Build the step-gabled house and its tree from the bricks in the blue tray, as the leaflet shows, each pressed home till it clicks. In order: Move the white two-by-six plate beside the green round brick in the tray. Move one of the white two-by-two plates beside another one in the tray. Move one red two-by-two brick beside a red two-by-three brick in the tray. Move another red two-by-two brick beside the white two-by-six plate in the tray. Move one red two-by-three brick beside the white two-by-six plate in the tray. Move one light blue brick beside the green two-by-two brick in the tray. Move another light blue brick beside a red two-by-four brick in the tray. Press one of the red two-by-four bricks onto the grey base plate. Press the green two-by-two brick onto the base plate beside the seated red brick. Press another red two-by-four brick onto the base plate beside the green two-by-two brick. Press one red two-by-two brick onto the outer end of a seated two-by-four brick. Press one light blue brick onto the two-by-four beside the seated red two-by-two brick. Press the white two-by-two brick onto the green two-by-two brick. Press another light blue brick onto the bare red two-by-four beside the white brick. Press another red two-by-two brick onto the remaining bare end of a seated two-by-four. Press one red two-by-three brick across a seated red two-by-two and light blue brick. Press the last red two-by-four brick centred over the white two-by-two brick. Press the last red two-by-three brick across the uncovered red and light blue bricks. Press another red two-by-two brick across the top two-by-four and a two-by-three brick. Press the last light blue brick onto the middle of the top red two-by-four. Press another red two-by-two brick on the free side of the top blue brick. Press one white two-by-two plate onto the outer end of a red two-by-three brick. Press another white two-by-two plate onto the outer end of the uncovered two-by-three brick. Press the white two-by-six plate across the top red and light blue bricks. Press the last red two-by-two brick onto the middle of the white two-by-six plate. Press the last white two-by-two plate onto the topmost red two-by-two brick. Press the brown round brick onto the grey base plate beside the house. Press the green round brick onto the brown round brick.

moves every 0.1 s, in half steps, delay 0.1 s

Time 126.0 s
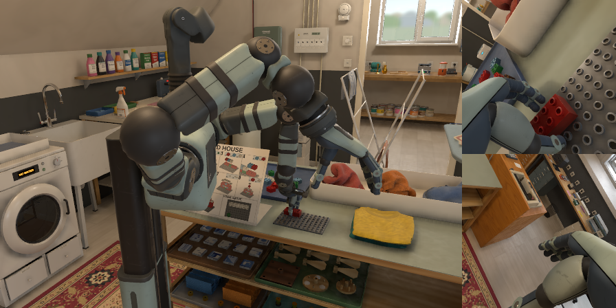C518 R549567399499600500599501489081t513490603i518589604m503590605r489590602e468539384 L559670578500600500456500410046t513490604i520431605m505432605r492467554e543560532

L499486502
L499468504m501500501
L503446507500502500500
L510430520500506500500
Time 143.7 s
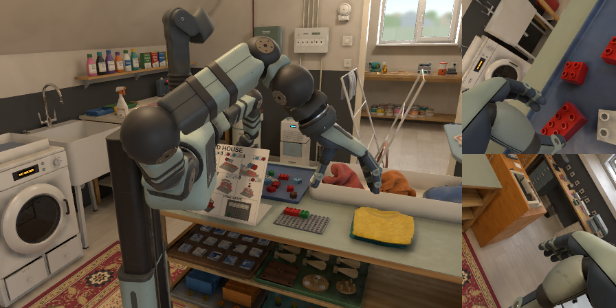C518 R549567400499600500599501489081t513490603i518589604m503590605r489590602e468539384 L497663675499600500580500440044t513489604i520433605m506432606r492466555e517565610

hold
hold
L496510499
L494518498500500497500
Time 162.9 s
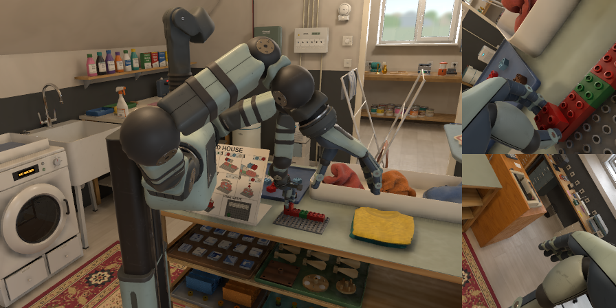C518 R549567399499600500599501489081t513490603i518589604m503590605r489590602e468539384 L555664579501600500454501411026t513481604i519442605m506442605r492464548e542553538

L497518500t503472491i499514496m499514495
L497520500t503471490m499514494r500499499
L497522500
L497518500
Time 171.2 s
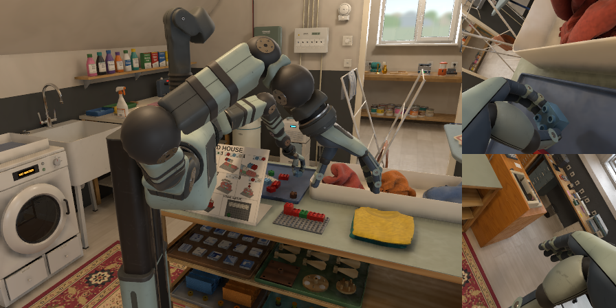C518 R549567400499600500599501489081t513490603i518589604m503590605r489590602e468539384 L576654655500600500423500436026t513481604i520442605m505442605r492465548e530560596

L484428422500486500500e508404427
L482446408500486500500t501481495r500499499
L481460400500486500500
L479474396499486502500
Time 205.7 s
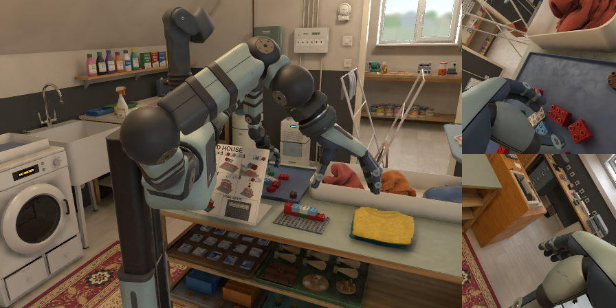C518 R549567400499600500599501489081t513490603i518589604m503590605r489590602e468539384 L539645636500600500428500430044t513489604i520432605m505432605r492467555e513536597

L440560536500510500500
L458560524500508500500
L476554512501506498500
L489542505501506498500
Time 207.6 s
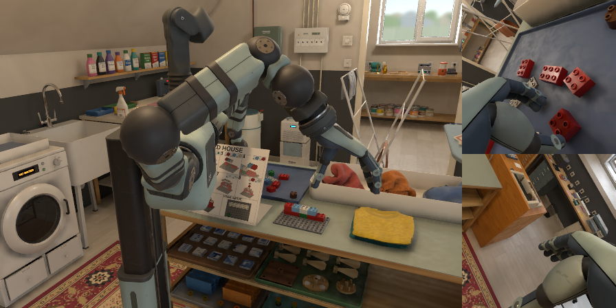C518 R549567400499600500599501489081t513490603i518589604m503590605r489590602e468539384 L527663643500600500422500437044t513489604i520432605m505432605r492467555e507551611

L497522500
L500526500
L498526499
L497522500
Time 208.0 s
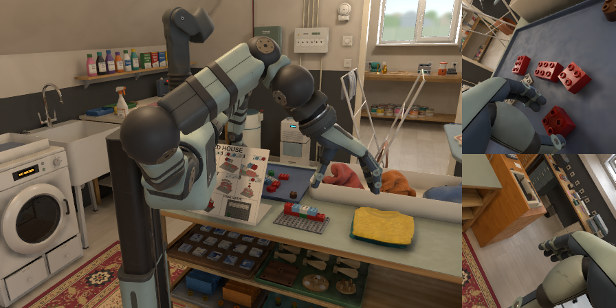C518 R549567400499600500599501489081t513490603i518589604m503590605r489590602e468539384 L527668643500600500423500436044t513489604i520432605m505432605r492467555e506555613

L498518499
L498512499
hold
hold
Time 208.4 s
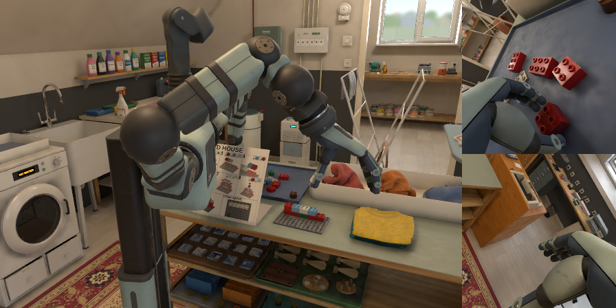C518 R549567400499600500599501489081t513490603i518589604m503590605r489590602e468539384 L527670643500600500423500436044t513489604i520432605m505432605r492467555e506557614

hold
Lt500496500i500503500m500503500
Lt500495500i500505500m500505500
Lt500495500
Lt500496500i500505500m500505500
Lt500496500i500505500m500505500
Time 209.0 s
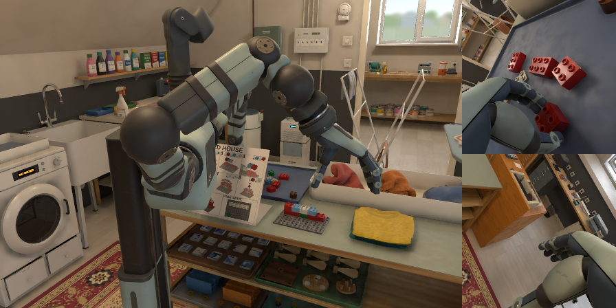C518 R549567400499600500599501489081t513490603i518589604m503590605r489590602e468539384 L527670643500600500423500436034t513484604i520438605m505438605r492467555e506557614

Lt500496500i500505500m500505500
Lt500496500i500505500m500505500
Lt500499500i500501500m501500500
Lt500492498i500503499m500502499r500500499
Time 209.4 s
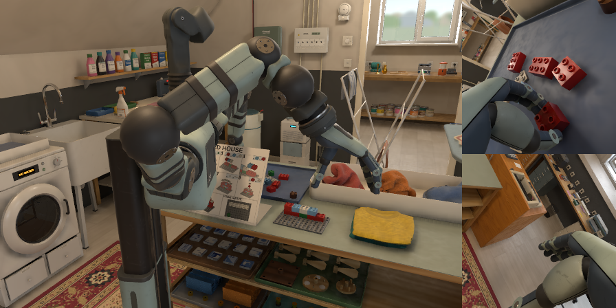C518 R549567400499600500599501489081t513490603i518589604m503590605r489590602e468539384 L527670643500600500423500436029t513483605i520441606m505441605r492467555e506557614

Lt501485496i499506498m500505497r500500498
Lt501481495i499509498m499509497r500500497
hold
Li499510498r500500498
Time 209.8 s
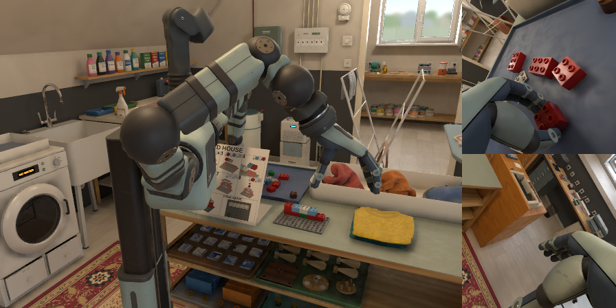C518 R549567400499600500599501489081t513490603i518589604m503590605r489590602e468539384 L527670643500600500423500436027t513481604i520442605m505441605r492466553e506557614

Lm500509497r500500498
Lr500500498
hold
Lt502482495r500500498
L498496499
L498484499
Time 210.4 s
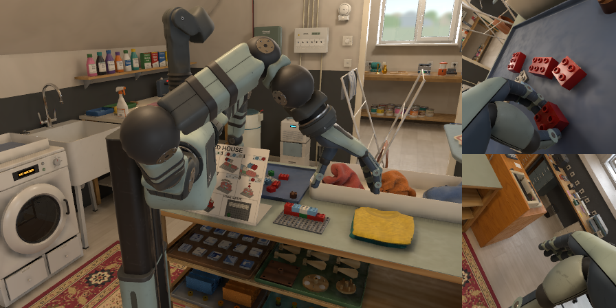C518 R549567400499600500599501489081t513490603i518589604m503590605r489590602e468539384 L527670643500600500423500436026t513481604i519442605m505442605r492466549e506557614

L500466500500498500500r500499498
L501446498
L512428497500496500500
L531416495498492499500
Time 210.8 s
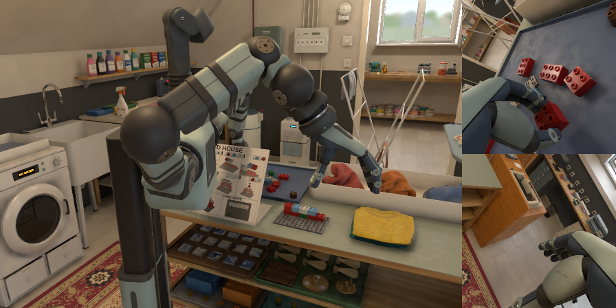C518 R549567400499600500599501489081t513490603i518589604m503590605r489590602e468539384 L528659643500600500424500435026t513481604i519442605m505442605r492465548e509548608

L551420490500490500500r500499499
L569432483500490500500
L581448472500492500500
L584462459500492500500
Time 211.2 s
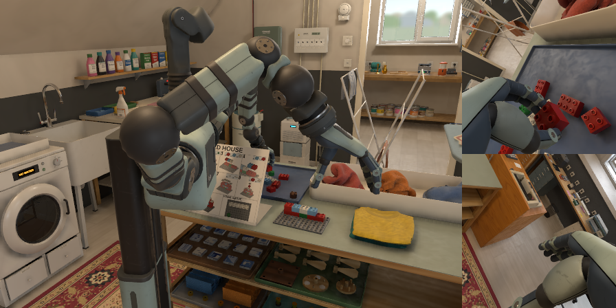C518 R549567400499600500599501489081t513490603i518589604m503590605r489590602e468539384 L543644640500600500429500430026t513481604i519442605m505442605r492465547e516535594

L581474445500490500500
L575480433500490500500
L569486424500490500500
L564490418500490500500
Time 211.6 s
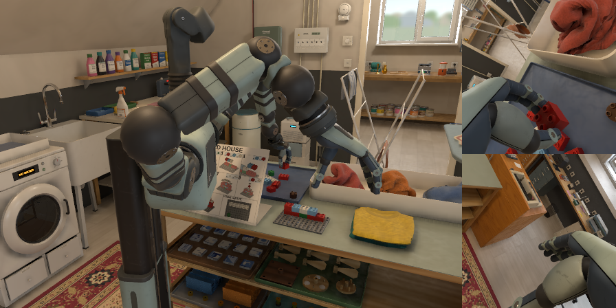C518 R549567400499600500599501489081t513490603i518589604m503590605r489590602e468539384 L560638626500600500434500425026t513481604i519442605m505442605r492465547e524532577

L556496412498490499500
L551498409500490497500
L544502408500490500500
L539504405500490500500
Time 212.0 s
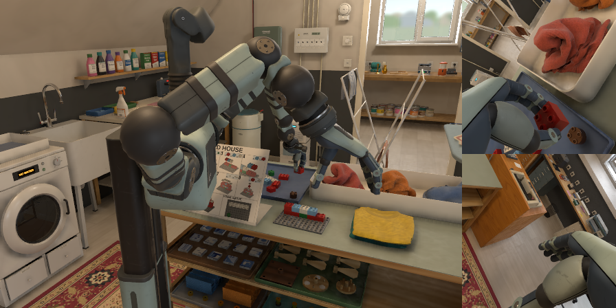C518 R549567399499600500599501489081t513490603i518589604m503590605r489590602e468539384 L571638606501600500440500420026t513481604i519442605m505442605r492465547e530532560

L536508402500492500500
L534512401501492498500
L530520403500490497500
L527530404498490499500
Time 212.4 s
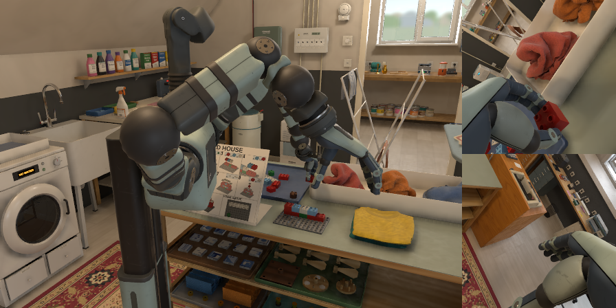C518 R549567399499600500599501489081t513490603i518589604m503590605r489590602e468539384 L579640584502600500446501416026t513481604i519442605m505442605r492465547e532535543

L523540413500490500500
L518550424500492500500
L511556444498492499500
L505556466498494499500
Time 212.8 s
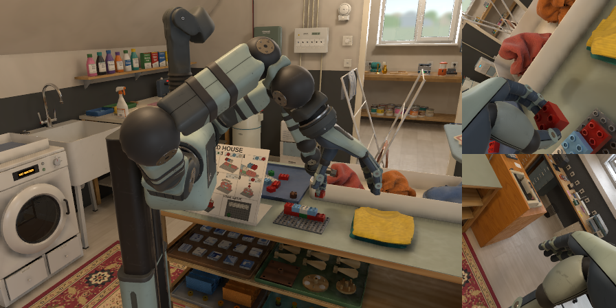C518 R549567399499600500599501489081t513490603i518589604m503590605r489590602e468539384 L583650567502600499452500412026t513481604i519442605m505442605r492465547e536544532

L502550484500496500500
L501536496
L500522500501498498500
hold
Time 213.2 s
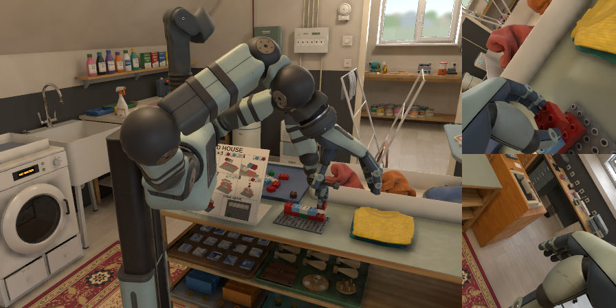C518 R549567399499600500599501489081t513490603i518589604m503590605r489590602e468539384 L584657565502600500454501411026t513481604i519442605m505442605r492465547e539551530

hold
hold
L498502503
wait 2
L498502506
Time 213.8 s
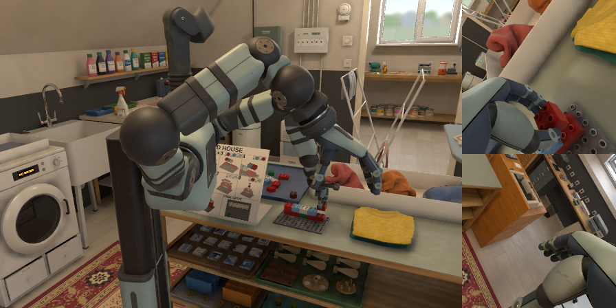C518 R549567399499600500599501489081t513490603i518589604m503590605r489590602e468539384 L584658565502600500454501411026t513481604i519442605m505442605r492465547e539551530

hold
hold
hold
L496508499499500502500
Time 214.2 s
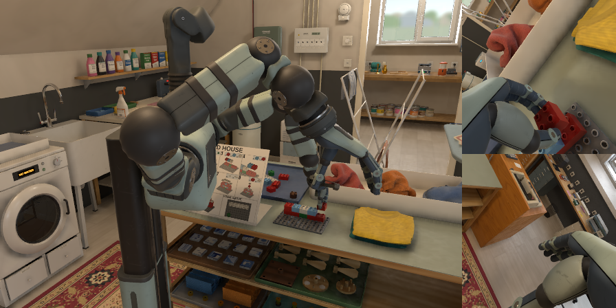C518 R549567399499600500599501489081t513490603i518589604m503590605r489590602e468539384 L584658565502600500454501411026t513481604i519442605m505442605r492465547e539551530

L494514498
L496520499
L497522500
L499520502
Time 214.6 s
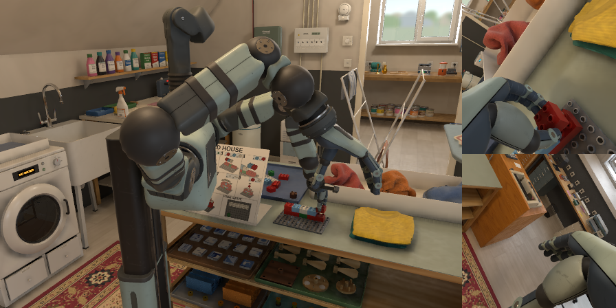C518 R549567399499600500599501489081t513490603i518589604m503590605r489590602e468539384 L583661565501600500454500411026t513481604i519442605m505442605r492465547e540553530

L498514503
L498512503
L496512502
L496510502
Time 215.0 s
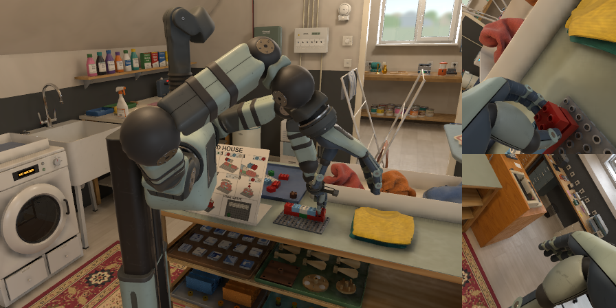C518 R549567399499600500599501489081t513490603i518589604m503590605r489590602e468539384 L583664565501600500454500411026t513481604i519442605m505442605r492465547e541556531

hold
hold
L499510502t503479494i499511497m499510497r500499500
L499516502t504473491i499514495m499513495
L497520500t504472490i499515495
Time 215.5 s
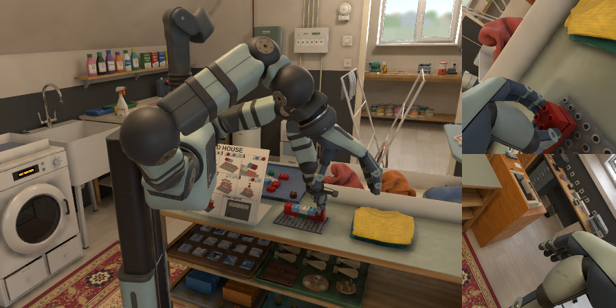C518 R549567399499600500599501489081t513490603i518589604m503590605r489590602e468539384 L583664565502600500454501411026t513481604i520442605m505442605r492464547e542557531

L497522500m500513495
L497518500
hold
L499512502
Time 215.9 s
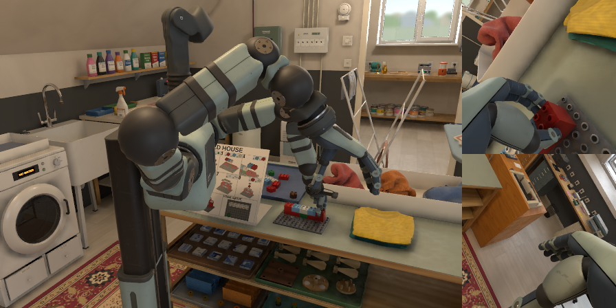C518 R549567399499600500599501489081t513490603i518589604m503590605r489590602e468539384 L583665565502600500454501411025t513481604i520443605m506442604r492464547e542558531

L499504502
hold
hold
hold
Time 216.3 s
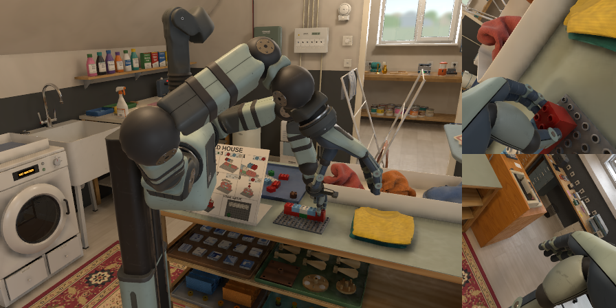C518 R549567399499600500599501489081t513490603i518589604m503590605r489590602e468539384 L583665565501600500454500411026t513481604i520443605m506442604r492464547e542557531

hold
L499504502t502478493i498511497m499510497
Lt501492498i499504499m500503499
L499502502t500501500i500499500m500499500
hold
L498500503i500499500m500499500
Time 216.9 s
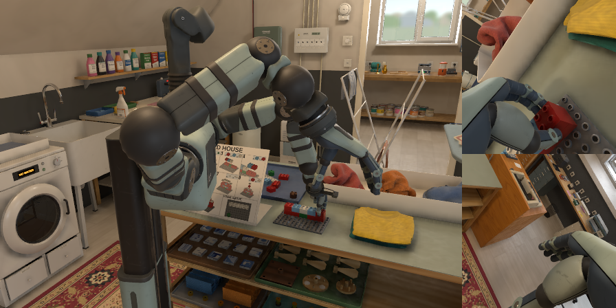C518 R549567399499600500599501489081t513490603i518589604m503590605r489590602e468539384 L583665565501600500454500411029t513483604i520441605m506441605r492464547e542557531

L498498503t500501500i500499500
L499490502t500502500i500497500m500497500
L499476502t500507500i500493500m500493500r500501502
L497456508i500493500m500492500r500502505
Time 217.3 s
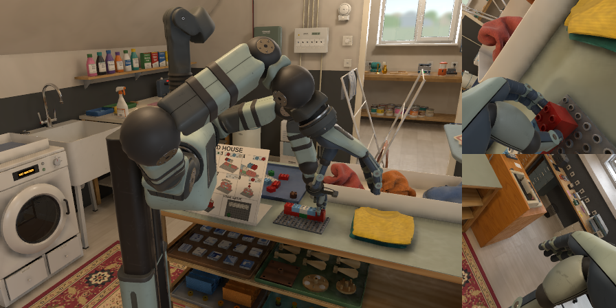C518 R549567399499600500599501489081t513490603i518589604m503590605r489590602e468539384 L583663565501600500454500411033t513484604i520439605m506439605r492464547e541554531

L496440516498498499500t500504500m500495500r500502506
L491432543r500502505
L487434567500496500500r500501504
L483448586
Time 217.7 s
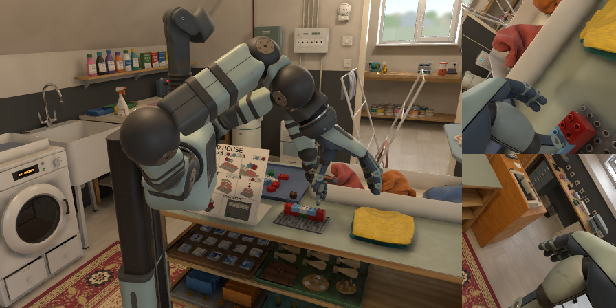C518 R549567399499600500599501489081t513490603i518589604m503590605r489590602e468539384 L582648573502600499455500410044t513490604i520433605m506433605r492467554e536542536

L480462596499496502500
L481474602
L480482604500498500500
L479488605502496501500r500500501
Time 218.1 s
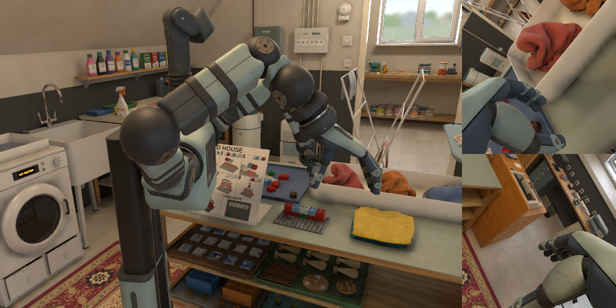C518 R549567399499600500599501489081t513490603i518589604m503590605r489590602e468539384 L578641594501600499457500410044t513490604i520433605m506433605r492467555e534536550

L479492605
L477496607500496500500
L480498606e494506563
L479502605500498500500
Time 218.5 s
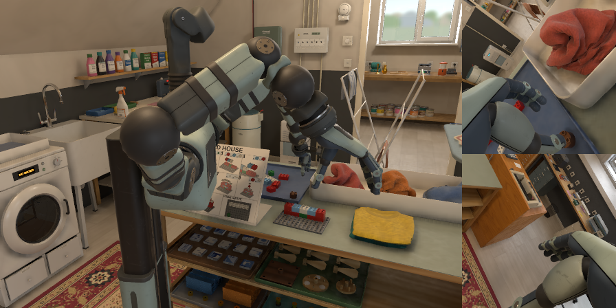C518 R549567399499600500599501489081t513490603i518589604m503590605r489590602e468539384 L574640615501600499460500408044t513490604i520433605m506433605r492467556e533537565

L479506605500496500500
L479508605
L479510605502498501500
L478516602502496501500
